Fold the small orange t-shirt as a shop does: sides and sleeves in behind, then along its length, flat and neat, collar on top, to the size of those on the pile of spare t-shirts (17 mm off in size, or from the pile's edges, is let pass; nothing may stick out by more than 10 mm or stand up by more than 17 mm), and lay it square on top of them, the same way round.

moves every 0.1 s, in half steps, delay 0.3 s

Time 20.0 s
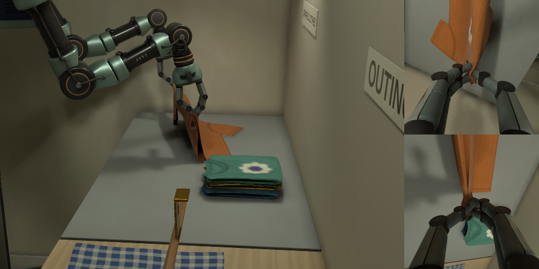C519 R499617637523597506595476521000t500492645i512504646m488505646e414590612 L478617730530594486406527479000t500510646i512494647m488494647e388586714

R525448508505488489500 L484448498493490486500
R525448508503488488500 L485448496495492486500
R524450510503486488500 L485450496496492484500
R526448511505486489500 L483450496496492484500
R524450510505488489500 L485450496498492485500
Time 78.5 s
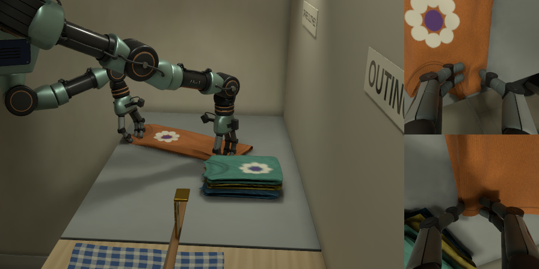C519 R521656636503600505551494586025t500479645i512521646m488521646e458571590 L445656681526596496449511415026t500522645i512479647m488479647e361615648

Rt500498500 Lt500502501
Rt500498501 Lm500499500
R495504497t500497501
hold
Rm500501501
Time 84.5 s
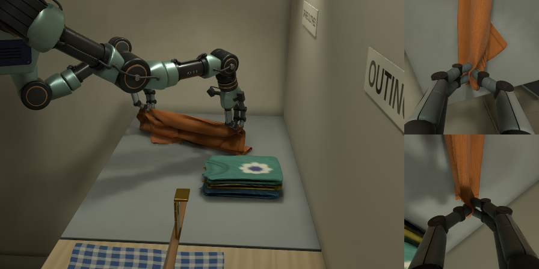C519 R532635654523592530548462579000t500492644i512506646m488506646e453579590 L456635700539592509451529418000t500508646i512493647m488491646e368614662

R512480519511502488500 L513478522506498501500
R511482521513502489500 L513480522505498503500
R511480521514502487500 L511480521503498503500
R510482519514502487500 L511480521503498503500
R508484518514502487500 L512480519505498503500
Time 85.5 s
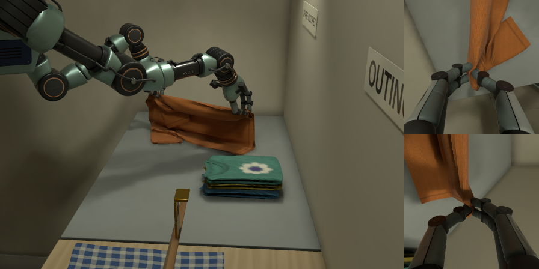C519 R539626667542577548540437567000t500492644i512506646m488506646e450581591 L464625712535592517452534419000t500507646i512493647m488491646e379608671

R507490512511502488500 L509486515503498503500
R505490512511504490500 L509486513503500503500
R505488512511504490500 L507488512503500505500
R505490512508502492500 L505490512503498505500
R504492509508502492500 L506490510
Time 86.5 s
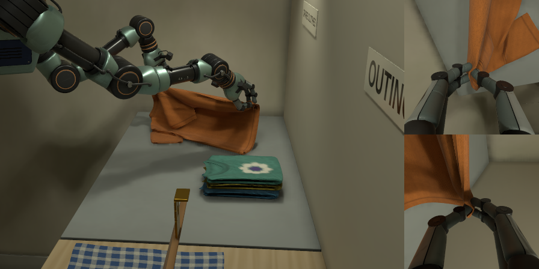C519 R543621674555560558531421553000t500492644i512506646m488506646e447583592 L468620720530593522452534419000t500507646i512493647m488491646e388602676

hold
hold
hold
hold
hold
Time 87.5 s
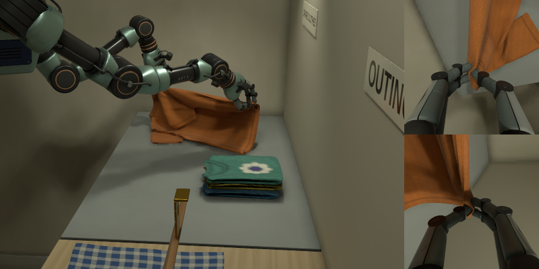C519 R543621674555561558531421553000t500492644i512506646m488506646e447583592 L468620720530593522452534419000t500507646i512493647m488491646e387603676

R494506490495496505500 L491504487
R492508490495496505500 L489504487499500498500
R495508488494496507500 L489506485
R493510488492496506500 L488508482499498498500
R493510486492496508500 L490508483499498498500
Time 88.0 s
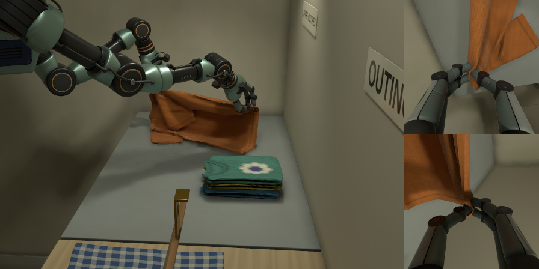C519 R543623673550565557532425557000t500492644i512506646m488506646e449582592 L467621717531592522453535419000t500507646i512493647m488491646e385605674

R491510485492496508500 L488510482
R491510485490496508500 L488514481496500499500
R487514484489496510500 L488514481
R488512482489496510500 L488516482496500499500
R488512481489496510500 L488516482
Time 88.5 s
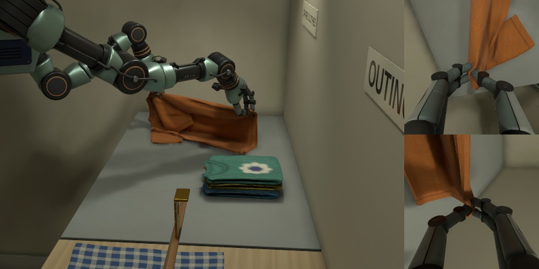C519 R541627669543573554535432564000t500492644i512506646m488506646e451580591 L464624713533592521455534418000t500507646i512493647m488491646e382607670

R489514479489496510500 L487518480496502499500
R489516479487498511500 L487520480496502499500
R487516480487498511500 L487522480496500499500
R487514480489498510500 L487520480496500499500
R485516478490498508500 L487520480496502499500
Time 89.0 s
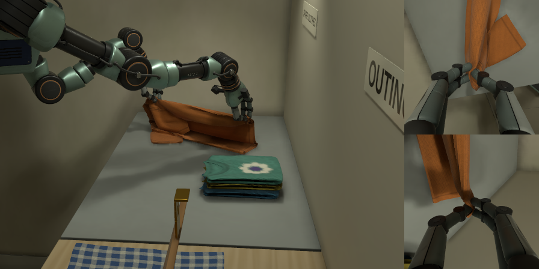C519 R539631666536580548538441571000t500492644i512506646m488506646e453577591 L462628709534593518455532417000t500507646i512493647m488491646e378610667

R485514478490498508500 L487520480496502499500
R485514480492498508500 L487522478496500501500
R487514480492498508500 L487520480496500501500
R487516480492500508500 L487520480496500499500
R487516478492500506500 L487518480
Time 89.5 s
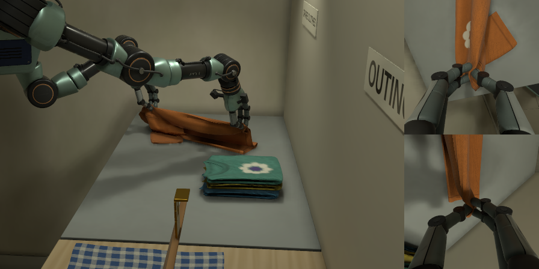C519 R536637660527588539542453578000t500492644i512506646m488506646e455575591 L458635703534593513454529416000t500507646i512493647m488491646e373612663

R487516478493498504500 L487518480496500499500
R487516480493498504500 L487518480
R487516480494500507500 L487518480498500500500
R487514480495500505500 L487518480498500501500
R487514480495498505500 L488518481498500501500
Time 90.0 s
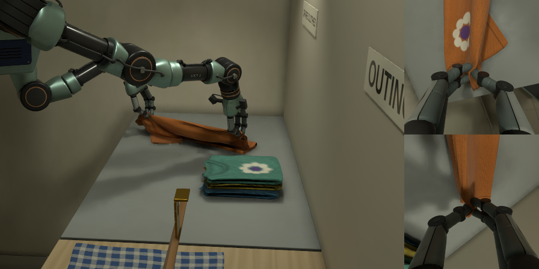C519 R533642655521592533543461581000t500492644i512506646m488506646e456574590 L455641698535593510454527415000t500507646i512493647m488491646e368614659

R486514482495498505500 L488518482496500499500
R488512482495500503500 L488516482
R486514482495500503500 L488516482498500500500
R488512482497500503500 L490514483498500501500
R490512483497498503500 L489514485
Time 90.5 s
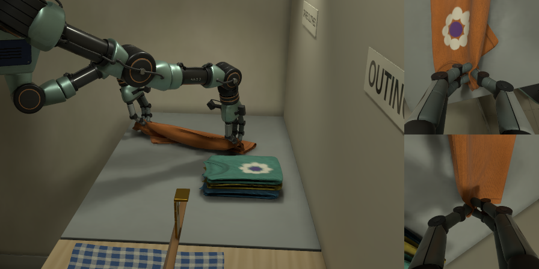C519 R531646651517594529544466583000t500492644i512506646m488506646e456575589 L453645694535593508454525415000t500507646i512493647m488491646e365615654

R489512485 L489512485498500500500
R489510485498500501500 L489512485498500500500
R489508485498500501500 L489512485
R491508487498500501500 L491510487498500500500
R490506489 L494508490498500500500
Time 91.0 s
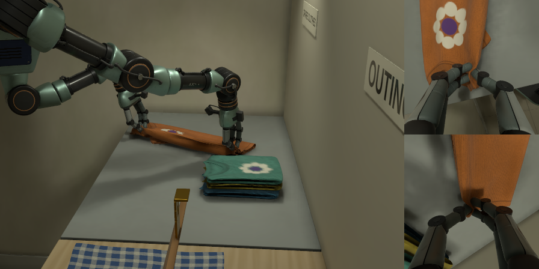C519 R528650647514595526545470584000t500492644i512506646m488506646e455578588 L450650689534594506454523414000t500507646i512493647m488491646e362615650

R492506490498500501500 L494508490
R494504492
L497500497
hold
hold
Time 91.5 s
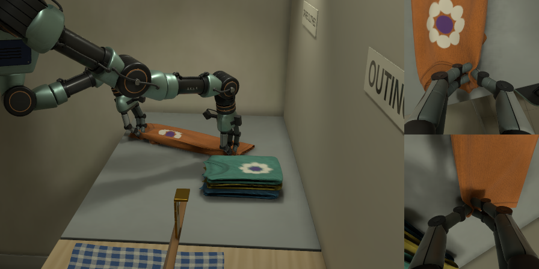C519 R526653644513596524545473585000t500492644i512506646m488506646e454581587 L448653686534594505454521414000t500507646i512493647m488491646e359615647

hold
R497496497t500520489i500484492m500484492 L497498497t500477487i500520490m500516493
R495498495t500508495i500495496m500495497 L495500495498500500500t500490493i500508495m500506497
R494500492498500500500t500493500i500509500m500509500 L495500495t500507499i500492499m500493500
R494498492t500486501i500515500m500515501 L495500495498500501500t500514500i500486500m500488501
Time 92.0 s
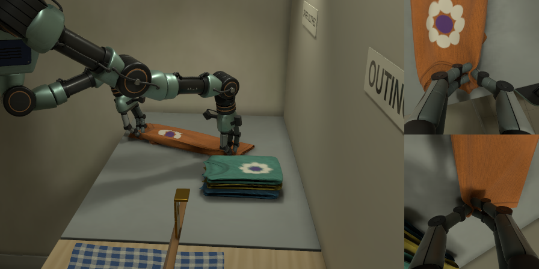C519 R526653644513596524545473585000t500492644i512506646m488506646e454581587 L448653687534594505454521414000t500507646i512493647m488491646e359615647

R493498494498500501500t500485502i500516501m500516501 L496500493498500501500t500516500i500484500m500486501
R494500492m500511501 L496500493t500512501m500491501
R494500492498500501500t500496500i500504500m500504500 L494500492498500500500t500504500i500495500
R494500492 L494500492496500499500i500499500
R495498495t500501500i500499500m500499500 L495500495m500501500
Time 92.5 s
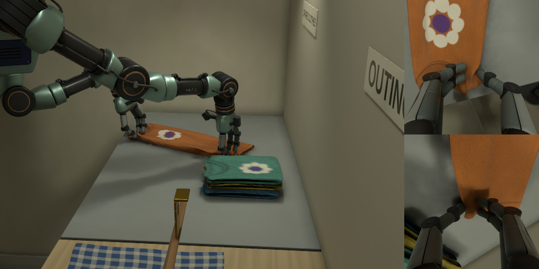C519 R526654643513597523545474585019t500481645i512517646m488518646e453583586 L448654685534594503454520413019t500519645i512483647m488482646e359615647

R495498495 L497500497i500501500
L497500497
R497498497
hold
hold
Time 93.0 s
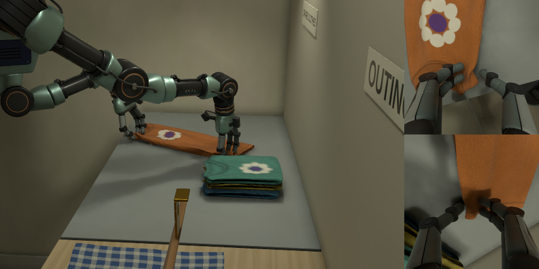C519 R525654642512597522545475586027t500478646i512522647m488522647e452584586 L447654684534594502454518413027t500523645i512478646m488479646e358616646

R497492497498500501500t500493500i500506500m500506500 L497494495498500500500t500507500i500493500m500492500
R495486495495500503500t500489500i500511500m500511500 L496488493495502497500t500510500i500489500m500489500
R496482493495500503500i500510500 L494484492495502495500
R494478492493500502500 L493480494495500495500
R493476494493500502500 L495476495493500496500
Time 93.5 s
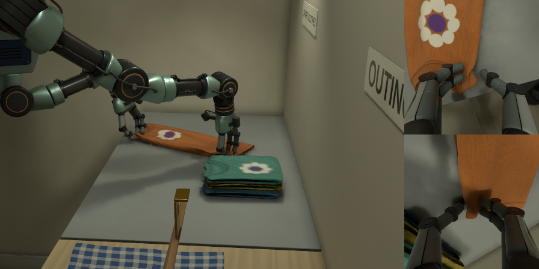C519 R525654641511597521546476586028t500477646i512522647m488522647e452584586 L446654683534594501454518413029t500524645i512478646m488478646e357616646

R495474497495500503500 L497474497493502496500t500501500
R497470497 L498472500495502495500
R499468498 L500468502497502495500
R496468499500500502500 L501466504497502495500
R498466501500502502500 L504466509
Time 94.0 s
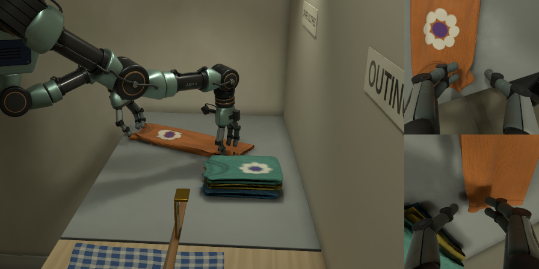C519 R524648640509598516546482587048t500467646i512532647m488532647e452582587 L445648682538592495454515413048t500533645i512468646m488468646e355616649

R501462504501504502500 L507464514499504498500
R503462505501504504500 L510464517499506498500
R505462505501504504500 L511464521499506498500
R502466507503504503500 L511466521499506498500
R501470504503504503500 L510470519500506500500
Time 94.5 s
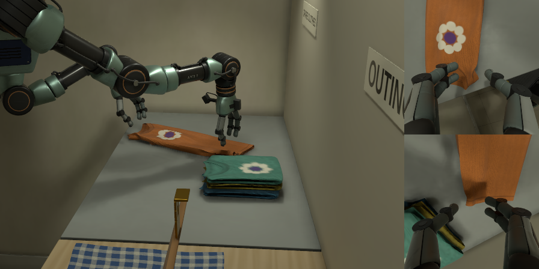C519 R524640640508598516548482586048t500467646i512532647m488532647e452582587 L447641684541591493453514413048t500533645i512468646m488468646e356616655

R503474505501504502500 L508474517500504500500
R501484502 L506484510
hold
R497496497
hold
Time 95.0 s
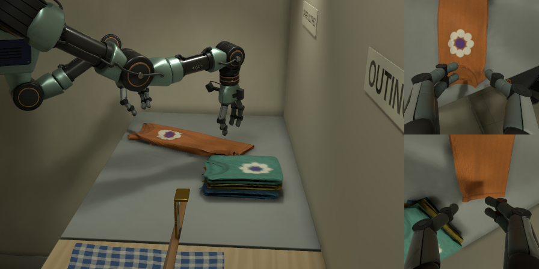C519 R525632642505598517551483584048t500467646i512532647m488532647e455577588 L450632690541590490448514416048t500533645i512468646m488468646e360615665

hold
R503500497t500505500i500496500m500496500 L497498497501500502500t500496500i500504500m500504500
R505502495498500500500t500512500i500488500m500488500 L494500499501500504500t500488500i500512500m500512500
R503502495497500497500t500512500i500488500m500488500 L495500497502498507500
R500502498495498497500t500513500i500488500m500488500 L495502497502496507500t500488500i500512500m500512500
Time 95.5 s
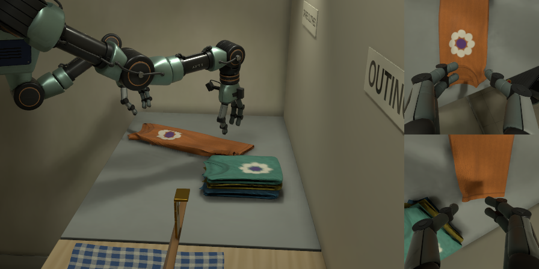C519 R525632642505598517551483584048t500467646i512532647m488532647e455577589 L450632690542590490448514416048t500533645i512468646m488468646e361614666

R498500500495498497500t500503499i500498499m500497499 L498502493502496509500t500498500i500502500m500502500
R498500500495500497500t500511496i500492497m500491497 L496504493504498509500t500490497i500508498m500508498
R496504499495500497500t500501500i500498500m500498500 L497504495504498509500t500496500i500505500m500504500
R498504500495498497500t500510497i500492498m500493498 L497504495504496509500t500491497i500507498m500507498
R498502500495498497500t500515494i500488496m500489496 L497502495503496511500t500501502i500501501m500501501
